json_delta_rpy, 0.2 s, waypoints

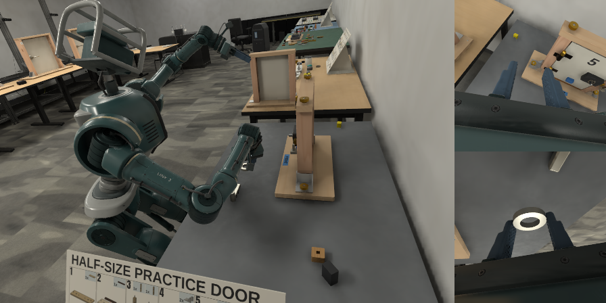R 437 0 809, -9 49 -87, -98 -18 1, 47. L 524 305 1154, 82 -8 -57, -10 -100 1, 39. Base. Camera 384 -916 1378, -1 88 -48, 99 -7 -14

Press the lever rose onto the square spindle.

{"right": {"position": {"x": 0.0, "y": 0.0, "z": -10.5}, "grip": 0.33}, "left": {"position": {"x": 0.4, "y": -0.3, "z": -10.3}}, "base": {"forward": 0.0, "left": 0.2, "turn_left": 0.0}}
